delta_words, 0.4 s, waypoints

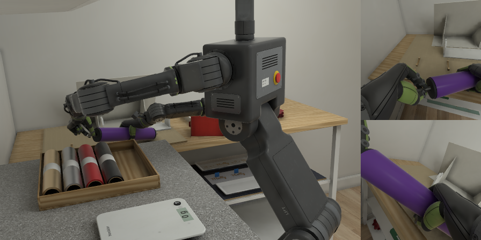R -279 537 1561, -42 91 -1, -69 -31 65, 19, tips 15 25 123, 21 65 124, 4 52 124, -12 56 120, -28 73 109. L -381 448 1428, 35 86 36, 76 -3 -65, 1, tips 15 -36 124, 23 -49 125, 5 -55 126, -10 -43 56, -22 -42 51. Base. Camera 579, -1 28 96, 100 5 0

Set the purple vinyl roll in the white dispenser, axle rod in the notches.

R up 2 tipnear 1 close 15t502523494i500494499m500498499r500499500l501498500 L right 2 away 2 tipaway 0 close 1t500488496i499502499m500510495r500501500l500500500 B500500500
